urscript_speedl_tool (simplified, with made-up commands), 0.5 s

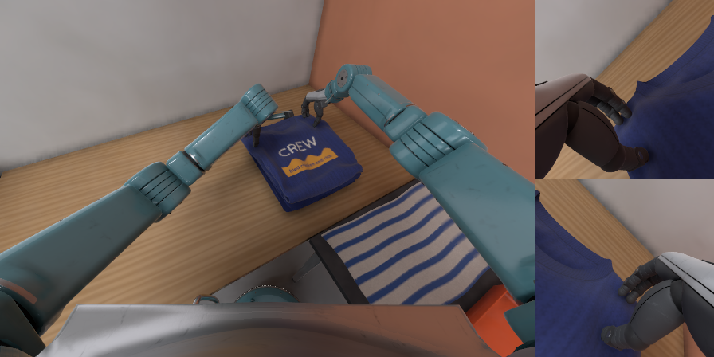R 163 428 578, -1 100 2, -45 -2 89, 46, tips 15 16 124, 21 77 125, 4 77 125. L -56 429 473, -1 100 2, 45 2 -89, 46, tips 15 -16 124, 21 -77 125, 4 -77 125. Base. Head 0 55. Camera 1315, 0 82 57, 100 0 0

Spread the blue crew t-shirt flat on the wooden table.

right: speedl(in_tool([0.001, 0.000, 0.007, 0.00, 0.00, 0.00]), a=5)
right: rq_move(131)
right: set_thumb([0.000, -0.002, 0.002])
right: set_index([0.000, 0.000, 0.000])
right: set_middle([0.000, 0.000, 0.000])
left: speedl(in_tool([0.000, 0.000, 0.009, 0.00, 0.00, 0.00]), a=5)
left: rq_move(133)
left: set_thumb([0.000, -0.001, 0.002])
left: set_index([0.000, 0.000, 0.000])
left: set_middle([0.000, 0.000, 0.000])
set_base([0.000, 0.000, 0.000])
set_head([0.00, 0.00])
